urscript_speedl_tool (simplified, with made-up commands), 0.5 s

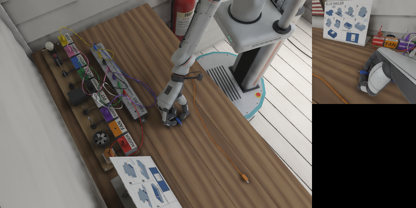R 99 1120 490, 32 83 -45, -80 -1 -59, 8, tips 25 46 154, 25 88 156, 9 62 105, -14 57 94, -30 55 85. Base. Camera 1119, 0 89 46, 100 0 0

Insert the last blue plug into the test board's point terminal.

speedl(in_tool([-0.001, 0.001, 0.004, 0.00, 0.00, 0.00]), a=5)
rq_move(252)
set_thumb([0.000, 0.008, 0.001])
set_index([0.001, -0.012, 0.001])
set_middle([0.000, 0.000, 0.000])
set_ring([0.000, 0.000, 0.000])
set_little([0.000, 0.000, 0.000])
set_base([0.000, 0.000, 0.000])
